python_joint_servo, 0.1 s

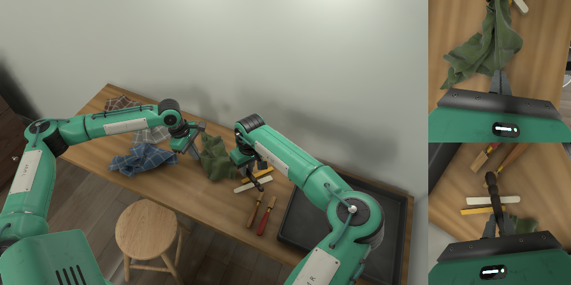R joints 105 16 -113 80 -72 79 1, 648 -62 68, -5 -6 -100, -84 54 0, 18. L joints 81 40 -82 93 97 -73 -41, 636 128 49, 2 -40 -91, -100 3 -3, 2. Torso joints 575. Base. Camera 133 -191 927, 53 26 -80, 44 -90 0
right.servo_j([1.838, 0.283, -1.977, 1.396, -1.248, 1.380, 0.020])
right.gripper.move(0.018)
left.servo_j([1.412, 0.698, -1.428, 1.623, 1.695, -1.277, -0.723])
left.gripper.move(0.002)
torso.move(0.575)
base.move(0.000, 0.000, 0.000)

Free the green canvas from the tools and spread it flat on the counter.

right.servo_j([1.843, 0.287, -1.985, 1.394, -1.254, 1.388, 0.035])
right.gripper.move(0.000)
left.servo_j([1.415, 0.708, -1.433, 1.621, 1.691, -1.297, -0.729])
left.gripper.move(0.001)
